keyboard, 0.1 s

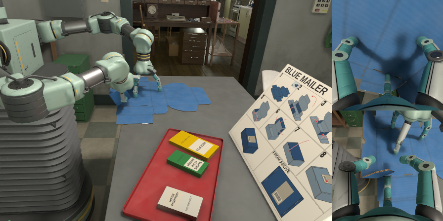R -155 388 912, 0 64 77, 89 36 -30, 63, tips 0 -39 147, 34 20 146, -34 20 147. L -91 453 1061, 0 100 0, -43 0 -90, 139, tips 0 76 146, 67 -40 146, -68 -40 146. Base. Camera 1308, 2 47 88, 100 -4 0

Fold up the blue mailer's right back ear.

R> d18 r2 s10 i1 e1 z2 thumb 0 -1 0 index 1 1 1 middle -1 1 0 L> a7 r7 s1 x4
